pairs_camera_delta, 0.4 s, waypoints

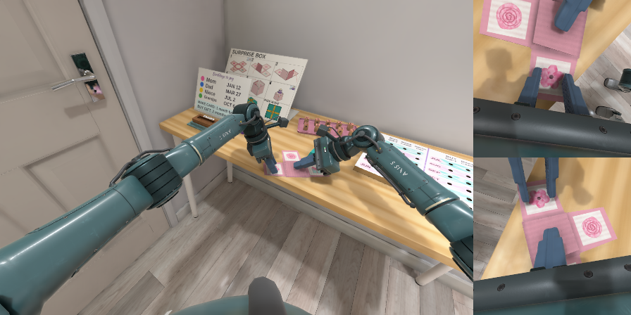R 204 26 644, -65 35 67, 15 -81 56, 0. L 123 28 650, 46 70 55, -6 64 -77, 31. Base. Camera 453, 0 -77 -64

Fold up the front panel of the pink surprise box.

R: position x=+0 y=-4 z=-19 rotation rx=-4.3 ry=+0.0 rz=+0.0 grip=+1 | L: position x=+0 y=+7 z=+4 rotation rx=-0.6 ry=-0.3 rz=+0.2 grip=+1 | base forward=+0 left=+0 turn_left=+0.0
